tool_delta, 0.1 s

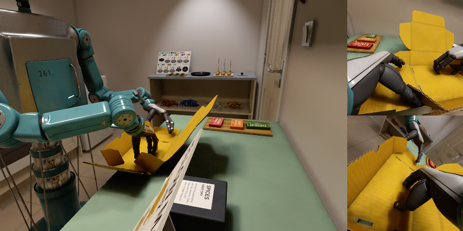R -110 355 624, 0 100 0, 46 0 89, 54, tips 16 12 124, 21 81 125, 4 81 125. L -84 335 807, -12 64 -76, -99 0 16, 96, tips 15 13 123, 21 -105 124, 4 -106 125. Base. Camera 1162, -1 32 95, 100 3 0

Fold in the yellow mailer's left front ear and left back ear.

R501498513501500500485t498505500i499503500m500501501 L515493521500500500500t501499500i500500500m500500500 B500500500
